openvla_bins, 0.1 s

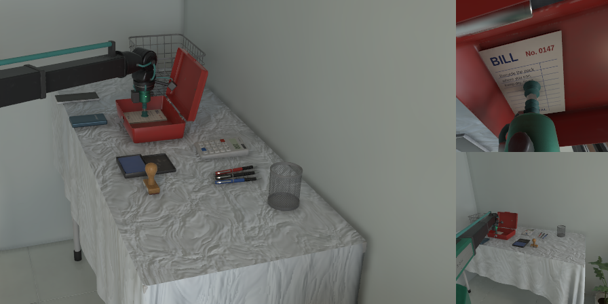R -273 -117 2121, -4 91 42, 35 41 -84, 40. Camera 815, 4 -90 -43

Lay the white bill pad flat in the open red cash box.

128 128 128 128 128 128 255
